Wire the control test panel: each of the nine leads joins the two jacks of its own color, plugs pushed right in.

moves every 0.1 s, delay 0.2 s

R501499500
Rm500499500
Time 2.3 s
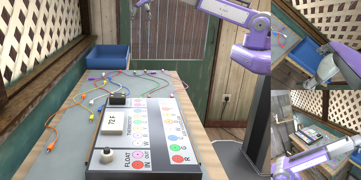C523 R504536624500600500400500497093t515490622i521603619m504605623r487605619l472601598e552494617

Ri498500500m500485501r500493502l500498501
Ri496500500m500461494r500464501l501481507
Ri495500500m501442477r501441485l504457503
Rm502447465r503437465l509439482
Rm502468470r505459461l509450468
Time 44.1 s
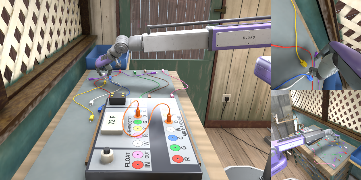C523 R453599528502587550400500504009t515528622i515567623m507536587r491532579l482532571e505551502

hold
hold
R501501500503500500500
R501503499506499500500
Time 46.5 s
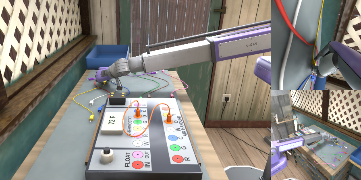C523 R454611528501561579400500502000t514537622i516561622m507535583r491531576l483531567e506571489

Rt502508498i501493499m500499496r500499496
R501496501498500500500t502505498i500496499m500499496r500499496l500500498
R501493500496499500500m500499496r500499496l500501499
R504489498494498500500m500500497
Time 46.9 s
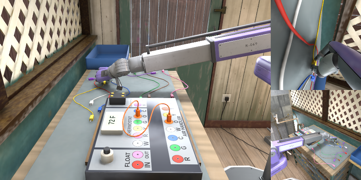C523 R454611528501562579400500502000t514537622i516561622m506534579r491530572l483530563e506571489

R507485494493497500500r500500497
R512481487491496500500
R517479480489496500500
R523480472488496500500
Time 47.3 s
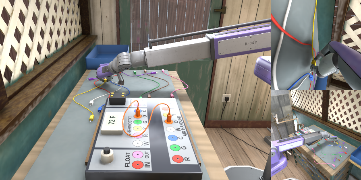C523 R456605524498570571400500497000t515537622i516561622m507533576r492529570l483531561e510563490

R526481467488496499500t501507498i501495499r500500498
R528483464487496499500t501508498i501493499m500500499r500500497l501500500
R529484464486496499500t501509497i501492498m500499497r500500496l501500499
R529486465484495498500t501511497i501491498m500499496l501500498
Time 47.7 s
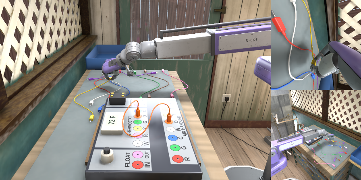C523 R465598512495580560400500492000t515537622i516561622m507533576r492529569l483531561e518554487

R529487465483494497500t502512496i502490498m500499496r500500496l500500498
R528489465483494497500i502489497r500500496l500500498
R528489465483495497500m500500498r500500496
R527489466483495496500
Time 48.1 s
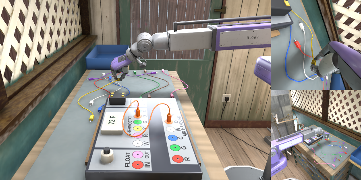C523 R477593496494592540401500484000t514537622i516560622m507532572r492529566l483531558e531545484

R527490466482494496500
R527490466482494496500
R527491467483494495500
R527491467483494495500
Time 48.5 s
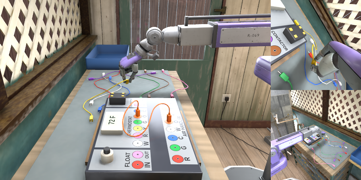C523 R489589480496599516403500476000t515537622i517560622m507533571r492529564l483531557e541539482

R527491466483494495500
R526491466483494494500
R526492466483494493500
R526492466483494493500
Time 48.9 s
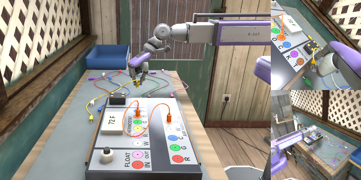C523 R500586465502600492405499468000t515537622i517561622m507533571r492529564l483531557e549536481

R526492465484494493500
R526492465484494493500
R526492466484495492500
R525494468485495492500
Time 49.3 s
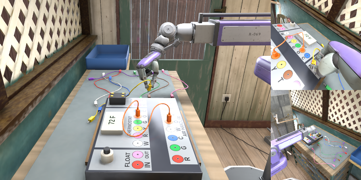C523 R512582448513594470409500460000t515537622i517560622m507533571r492529564l483531557e554536479

R523498469485494493500
R519505474488495494500
R515512480491497495500
R510518487494498496500t501510496i501491498m500500499
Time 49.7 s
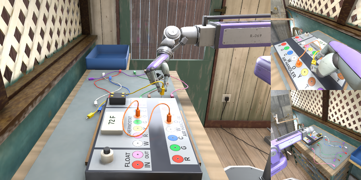C523 R523581433526583451412500452000t515537622i517560622m507533571r492529564l483531557e558540475

R506521493496499498500t501507498i500495499m501500500
R503520498498499499500t501505498i500496499m500500502r500501500l501500503
R501516500m500500504r500500501l501500504
R500510501m500500505r500500502
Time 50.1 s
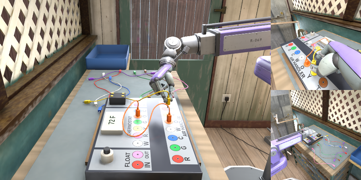C523 R526588429530579447413500450000t515537622i516561622m507533570r492529564l483531557e559547473

R500505501r499500502l501500504
R501502501
hold
hold
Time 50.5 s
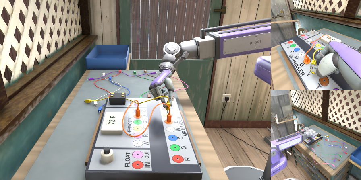C523 R526592429531579447413500450000t515537622i516561622m507532575r492529568l483531560e558551473

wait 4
R500499502
hold
hold
hold
R501502500
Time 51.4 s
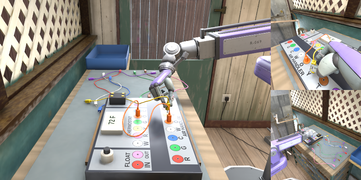C523 R526592429531579447413500450000t515537622i516561622m507532575r492530569l483530561e558551474

R501504499
R501504500
R500504501501500501500
R501503500506500504500
R502502499512500507500
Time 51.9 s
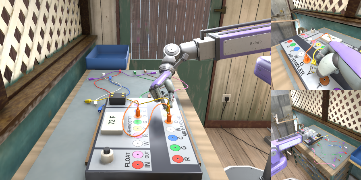C523 R526594428531579447413500450000t515537622i516561622m507532575r492530569l483530561e558552473

R503500498515500509500
R502500498515500509500t500506498i501495499m500501501r500500499
R501500499510500505500t500507498i501494499m500501500r500500498
Rt500508497i501492498m500500498r500500497l501500499
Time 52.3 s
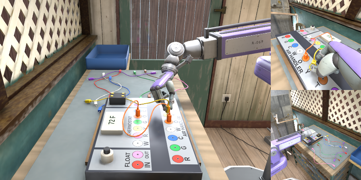C523 R526595428522590461414500450000t516537622i516561622m507532575r492530569l483530561e563548467

Rt500510497i501491498m500500496r500500496l501500498
Rt500511496i501490497m500499496
Rt500512495i502489497m500500497r500500496l500501498
R501500501499500501500t501516493i503483495m500500499l500501500
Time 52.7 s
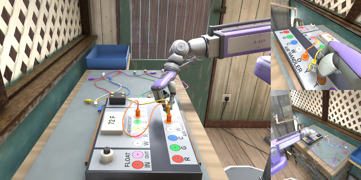C523 R526595428519592467414500450000t515537622i516561622m507533574r492529568l483530560e563547465

R501501502499496502500t503528485i505470488m500500501r500500498l501500501
R501502502499492502500t506537477i508460479m500500501
R501505502498491502500t507538476m500500499r500500498l501500500
R501507501498491502500t508538476i507460478
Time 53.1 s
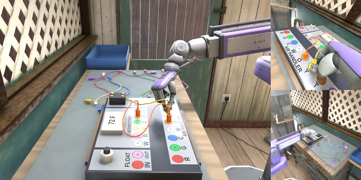C523 R526595428519592467415499448000t515539621i517561622m507533572r492529565l483531558e564548466

R500507501499490501500t509539476i508460478
R500507501499490501500t509539475m500500499
R500508501499490501500
R500507501500490500500
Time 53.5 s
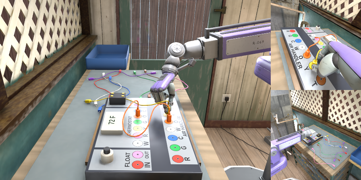C523 R527597429521592467423495437000t512540621i517560622m507533571r492529564l483531557e560550468

R500507501501490499500
R500507501500492500500i508458477l501500500
R500507501500495500500
hold
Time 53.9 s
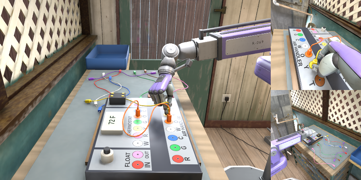C523 R527598429525592470433495426000t512540621i517561622m507533570r492529564l483531557e555551469

hold
R500504500t508536478i507461480m500500499
R500501500t507530484i506467485
R500498500t506526487i504471488
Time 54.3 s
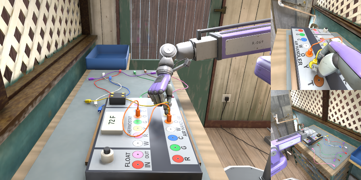C523 R526598429526592471436494424000t512540621i517561622m507533570r492529564l483531557e553552469

R500496500t506524489i504475490
Rt506522490i504477492
Rt505519493i502481494
Rt505520492
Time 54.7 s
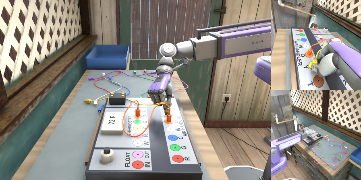C523 R526598429526592472436495423000t512539622i517560622m507533570r492529564l483531557e553551469

Rt505519492
Ri503482494
Rt505513495i502488497m500500503r499500502l500500502
R500499501t504501498i500498499m499501511r499499506l500500505
Rt503492500i499505501m499503512r499501511l500501512
R501499501t503492500i499506501m499504514r500501507l500501508
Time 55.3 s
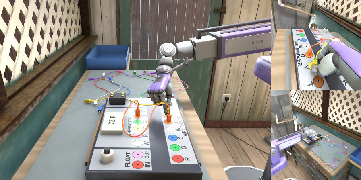C523 R526598428526592472436495423000t512538622i516560622m507533571r492529565l483531557e553551469

Rt502492500i499506501m500503508r500501504
Rt500496500i499505501r500501503l500501502
R500498501t500499500l500501502
R500493502r500501503l500501502
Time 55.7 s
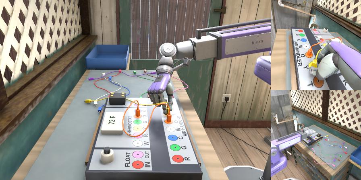C523 R526598428526592472436495423007t515529622i515566623m506536586r492530574l482531566e553551469

R499486503l500501504
R497477504
R494469506i500499500
R490464509501499500500l500500501
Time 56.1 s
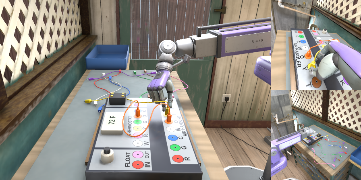C523 R526594429526592472436495424009t515529622i515568623m507536586r492531578l482532569e553548469

R485464512504499501500t500502500i500497500
R477471514506499504500t501504499i501495499
R471481515508498506500t502519493i503480495m500499498r500499497l501499498
R464490517510497508500t500502500i500498500m500500501r499500500l500500501
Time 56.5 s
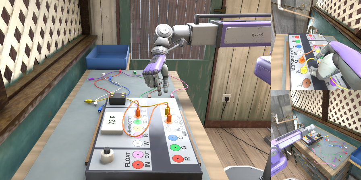C523 R520579433525594476436497423007t515530622i515566623m507536586r492531578l482532570e548536471

R460497519510497510500t501512495i502489497m500499499r500500498l500500499
R458502520510497512500t503523488i505477489m500498496r500499496l501500497
R457504520510497514500t499494502i499506501m500500501r500501500l500500501
R456506521510496514500r500500501
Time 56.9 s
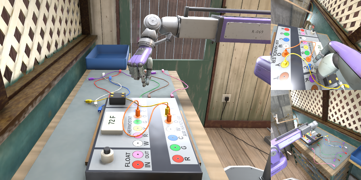C523 R503576441514599490440500420000t516540619i517555621m507536586r491531577l482532569e537529472

R458508521509496513500t498489504l500501502
R458509521508497513500t499494502r500500501l500501502
R459511520508497513500
R461513520508497513500
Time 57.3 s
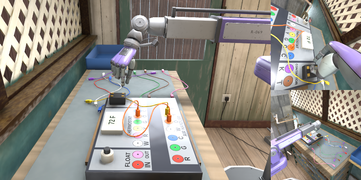C523 R484579450495600504445500417001t515533622i516562622m507536587r492531578l482532570e525529474

R462514519508497513500
R462515520507497513500l501500500
R462517520507497513500
R464519520507497512500
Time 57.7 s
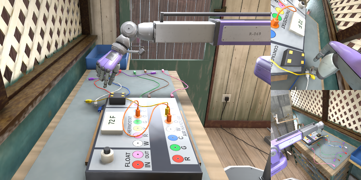C523 R465585459477596514449500414003t515532622i516563622m507536587r491531578l481532571e515535477

R466520518506497511500
R474518514505498509500
R482515510504499507500
R490511506502499505500
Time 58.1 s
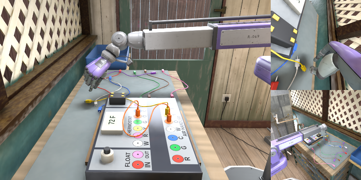C523 R449593467461590521452500412003t515532622i516563622m507536587r492531578l482532570e505544482

R496506503
R500503502
hold
hold
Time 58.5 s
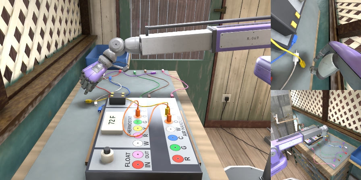C523 R445598469456587523454500411003t515532622i516563622m507536587r492531578l482532570e502549483

hold
R501502500501501502500t500496500i499504501
R502506500503501505500
R503511500505501509500
R504515500506502511500i500501500
